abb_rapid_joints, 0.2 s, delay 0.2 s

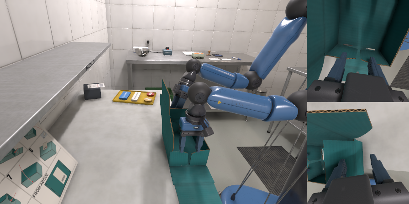R joints 1 16 92 18 -85 -2, 613 -159 978, 39 30 -87, 11 -95 -28, 58. L joints -14 31 67 0 -98 -77, 605 87 941, 2 0 -100, -100 1 -2, 53. Torso joints 777. Base. Camera 809 613 1387, -10 -90 -43, -99 10 3
T_ROB_R: MoveAbsJ [1.1,16.3,92.5,17.9,-85.4,-2.0], vmax, fine, tool0;
T_ROB_R: g_MoveTo 58.0;
T_ROB_L: MoveAbsJ [-13.7,31.3,67.4,-0.3,-97.7,-77.1], vmax, fine, tool0;
T_ROB_L: g_MoveTo 52.5;
Set_torso [777.2];
Set_base [0.0,0.0,0.0];

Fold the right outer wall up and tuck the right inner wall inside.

T_ROB_R: MoveAbsJ [-8.3,16.7,86.5,3.9,-78.4,6.7], vmax, fine, tool0;
T_ROB_R: g_MoveTo 58.2;
T_ROB_L: MoveAbsJ [-13.5,31.4,64.3,0.1,-95.7,-77.2], vmax, fine, tool0;
T_ROB_L: g_MoveTo 54.6;
Set_torso [776.1];
Set_base [0.1,0.0,0.0];
